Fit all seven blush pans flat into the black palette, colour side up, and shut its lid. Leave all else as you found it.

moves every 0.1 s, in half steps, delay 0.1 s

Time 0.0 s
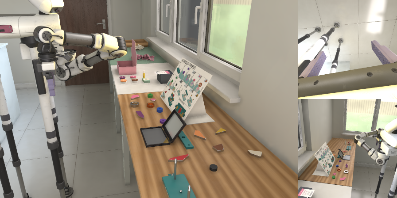C522 R397590494500600499534499406110e459554556

hold
R501488501
R505468503500500500460
R518440508500500500460
R536418516501500499460
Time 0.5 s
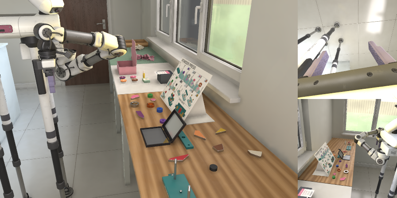C522 R397588494500600499534499406096e458553556

R558402526500500500468
R574396533
R590400541e502472565
R599412546e489450590
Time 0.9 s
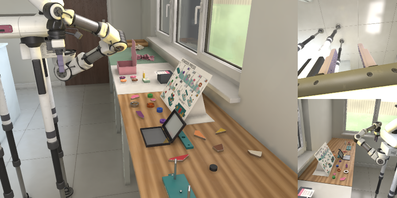C522 R408569499500600499535499406050e458548564

R609430551e479442612
R619452553e475452613
R626472555e477470603
R630488556e482484591
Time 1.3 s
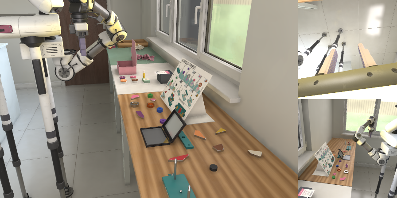C522 R433553511500600499535499406050e455539585

R631498558e485494577
R630502556500502500500e489500563
R621502553e491502548
R608502546499500499500e494502535
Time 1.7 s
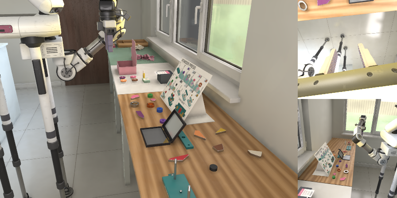C522 R459553523499600500534500406050e452537601

R584504535e496502522
R558504523e498502513
R532502512e498500504
hold
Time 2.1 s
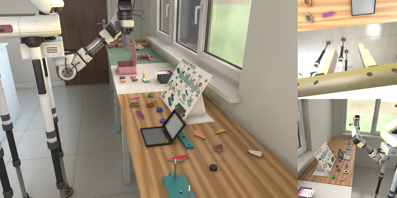C522 R475553531500600499534499406050e451538606

hold
hold
hold
hold
B500499500
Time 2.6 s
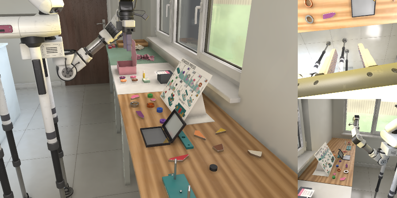C522 R475553531500600499534499406050e450538606

B500496500
B500492500
B501487500
B501482500
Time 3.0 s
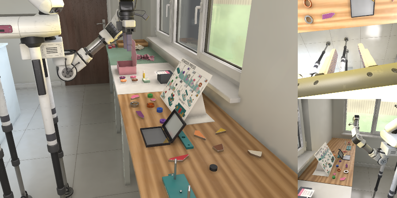C522 R476553529500600499534499406050e451538605

B501478500
B501475501
B502471501
B502468501
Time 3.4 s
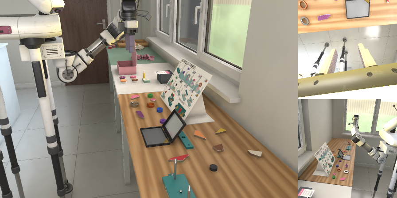C522 R480553521500600499535499406050e454538597

B502464500
B501462500
B502459500
B502457501
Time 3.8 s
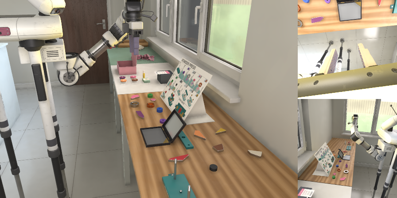C522 R485553509500600499535499406050e460538585

B502456501
B502455501
B502453500
B503452500
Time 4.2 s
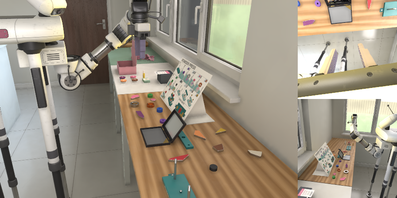C522 R492553491500600499535499406050e467538568

B502452500
B502453501
B502454501
B503455501
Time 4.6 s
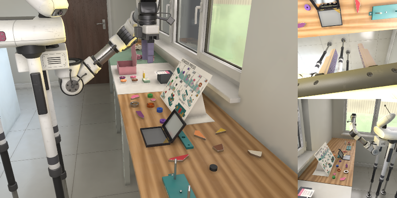C522 R499553475500600499535499406050e474538551

B502457500
B502459500
B502461500
B502464501
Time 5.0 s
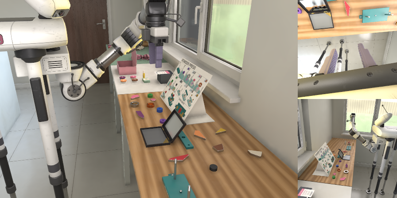C522 R507553457500600499535499406050e481538534

B502467501
B501470501
B501473500
B501477500
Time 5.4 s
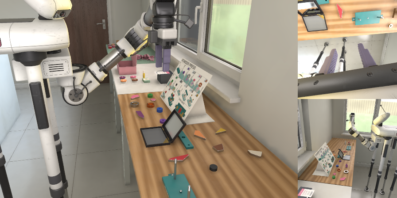C522 R513553445500600499535499406050e487538522

B501481500
B501486500
B501490500
B500494500
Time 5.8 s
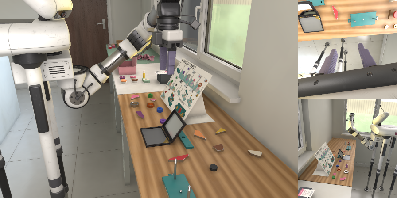C522 R515553438500600499535499406050e490538514

hold
hold
hold
hold
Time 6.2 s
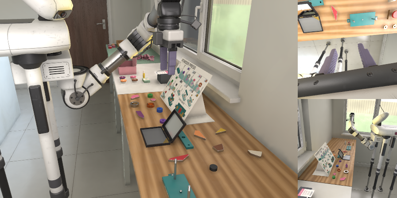C522 R516553438500600499535499406050e490538513

hold
hold
hold
R504516504
R508536509500500500496
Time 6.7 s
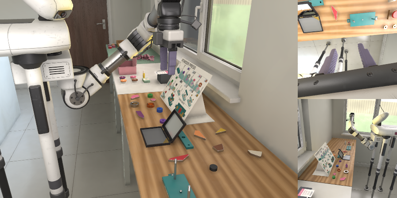C522 R516553438500600499535499406050e490538513

R515564516
R517584522
R522604528
R525614531
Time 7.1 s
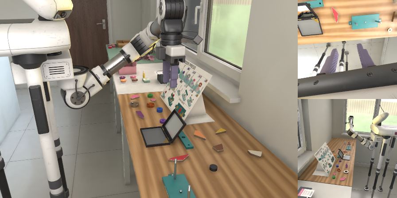C522 R518565441500600499535499406046e492543519

R528622531500498500500
R528622531
R526622533
R528622534
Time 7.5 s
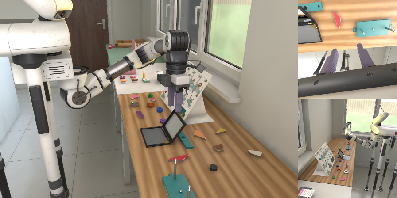C522 R523589447500600499536499407046e495556529

R526622533
R526622533
R526620533500498500500
R526618530
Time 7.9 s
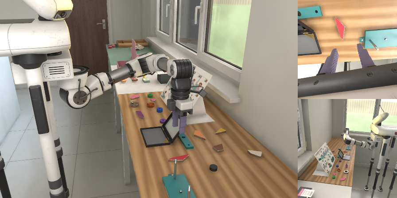C522 R529617455500600499535499407046e496570537

R524604527
R518586524
R513560518
R509538510
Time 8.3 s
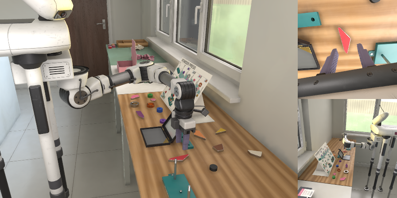C522 R533637460500600499536499407046e495581542

R504518504
R501506501
hold
hold
R496516498
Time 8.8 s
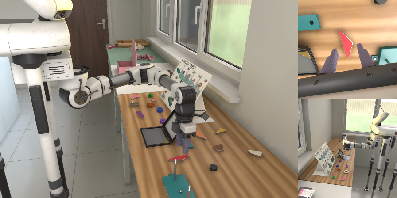C522 R534641461500600499536499407046e495584543

R495532497
R495546497
R496546498
R497540500
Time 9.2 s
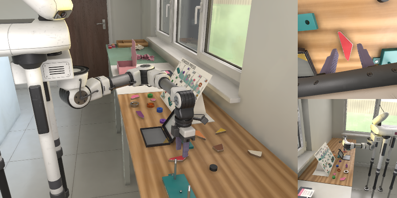C522 R533646461500600499536499407046e495586543

R499526501
R500512500
hold
hold
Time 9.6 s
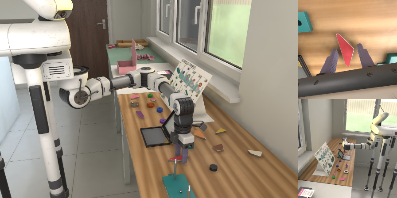C522 R532652461500600499536499407046e495589543

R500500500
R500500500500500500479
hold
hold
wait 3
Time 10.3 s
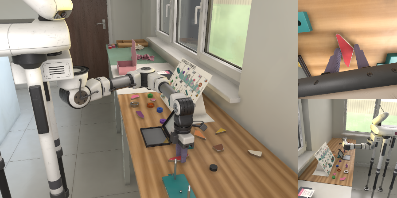C522 R533652460500600499536499407030e495589543

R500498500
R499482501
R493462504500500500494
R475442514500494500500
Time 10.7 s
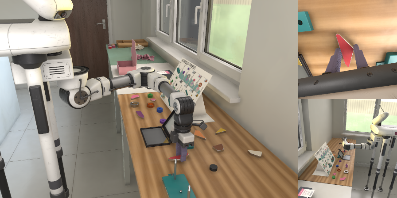C522 R532650461500600499536499407030e495588543

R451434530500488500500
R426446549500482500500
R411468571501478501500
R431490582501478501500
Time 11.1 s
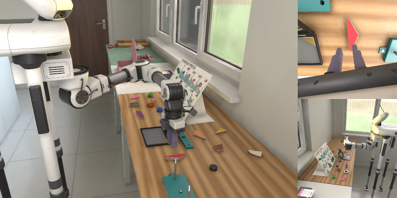C522 R521639468501600499544499410024e489582550

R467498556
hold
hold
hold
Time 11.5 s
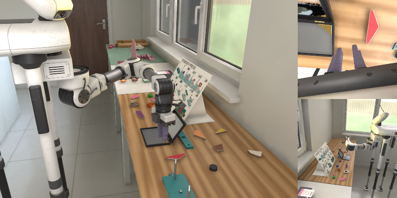C522 R514638477501600499551499414024e478581560

hold
R510502491
R521504479501502501523
R538508464501512501500
R550510453500524500500
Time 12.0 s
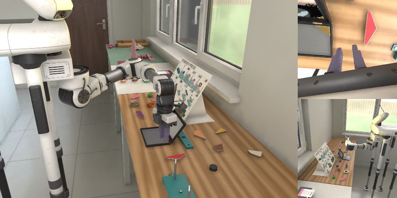C522 R516638475500600500551500414024e481581558

R554512450500528500500
R550510453500528500500
R536508465499518499500
R523506477499508499500
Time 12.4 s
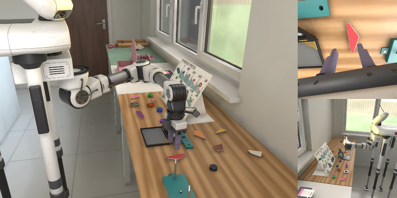C522 R527640465499600500535501406047e491582548

R511502488
hold
hold
hold
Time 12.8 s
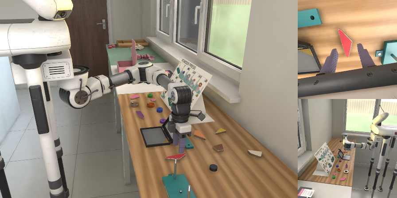C522 R530641462500600500532500405047e493583545

R500516500
R499532501
R499546501
R500546503
R500538500
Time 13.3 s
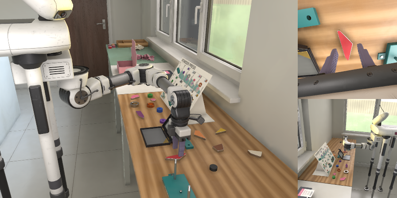C522 R530646463500600500532500405047e493585545

R500526500
R500512500
hold
hold
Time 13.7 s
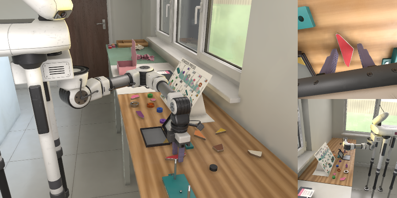C522 R529652463500600500532500405047e493588545

hold
R500500500500500500478
hold
hold
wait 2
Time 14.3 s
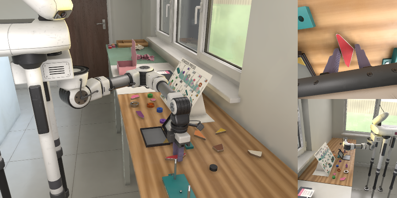C522 R529652463500600500532500405030e493588545

hold
R500492500
R499476501500500500494
R494456511500496500500
R486440526500490500500
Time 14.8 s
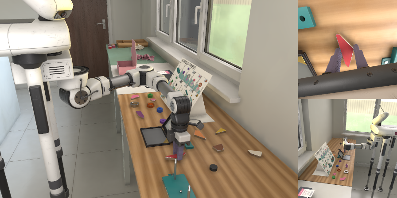C522 R529650463500600500532500405030e493587545

R473440551500482500500
R457452575500476500500
R447474595501472501500
R443496601501470501500e409504581
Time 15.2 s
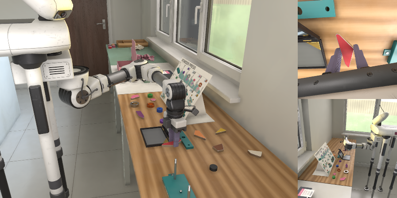C522 R526640470500600500540500408030e485581554

R449518590501474501500
R460536570500480500500
R476542545501488501500
R487538522501494501500
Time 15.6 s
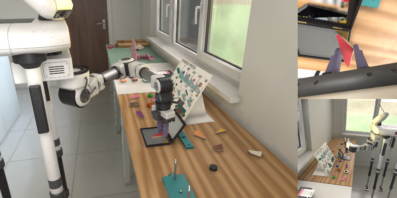C522 R515640488500600500556500417030e468583567

R497524508
R499510501
hold
R500500500
